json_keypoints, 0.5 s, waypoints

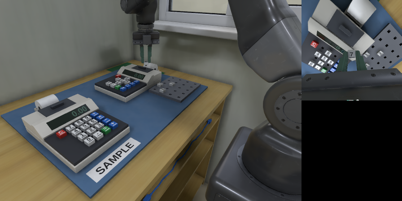R 621 -196 129, -1 0 -100, -68 -73 1, 19. Base. Camera 113 409 377, 54 -68 -50, -78 -62 1
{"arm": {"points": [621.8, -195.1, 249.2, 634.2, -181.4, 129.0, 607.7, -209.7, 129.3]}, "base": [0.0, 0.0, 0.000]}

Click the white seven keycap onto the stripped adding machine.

{"arm": {"points": [683.8, -124.8, 237.0, 693.1, -123.5, 117.0, 673.4, -126.5, 117.0]}, "base": [-0.2, 0.0, 0.000]}
